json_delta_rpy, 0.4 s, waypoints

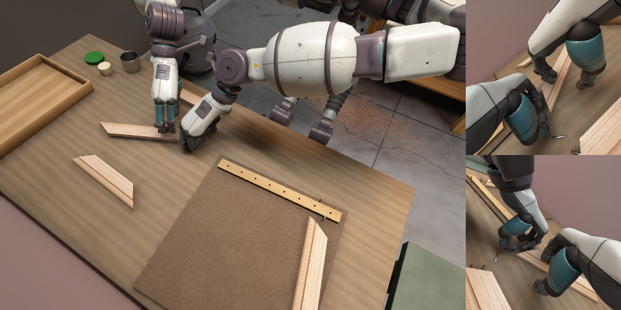R 726 -250 37, 10 5 -99, 89 44 11, 52, tips 21 21 153, 29 93 154, 6 94 154. L 721 -158 0, -11 -6 -99, -96 26 9, 3, tips 24 -41 133, 27 -75 135, 9 -54 92. Base. Camera 1097 162 640, -49 -28 -83, -53 85 3

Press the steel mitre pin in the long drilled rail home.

{"right": {"position": {"x": -3.0, "y": -3.9, "z": -32.5}, "rotation": {"roll": -1.9, "pitch": 4.4, "yaw": -0.2}, "grip": 0.43, "thumb": {"thumb_x": 0.0, "thumb_y": -0.9, "thumb_z": 0.0}, "index": {"index_x": 0.6, "index_y": -2.7, "index_z": -0.3}, "middle": {"middle_x": 1.1, "middle_y": 1.8, "middle_z": 2.7}}, "left": {"position": {"x": 1.4, "y": -5.3, "z": -3.7}, "rotation": {"roll": -0.1, "pitch": 0.5, "yaw": -0.6}, "thumb": {"thumb_x": -0.4, "thumb_y": -0.2, "thumb_z": 0.0}, "index": {"index_x": 0.0, "index_y": 0.7, "index_z": 0.8}, "middle": {"middle_x": 0.0, "middle_y": -0.2, "middle_z": -0.9}}, "base": {"forward": -0.1, "left": 0.0, "turn_left": 0.0}}
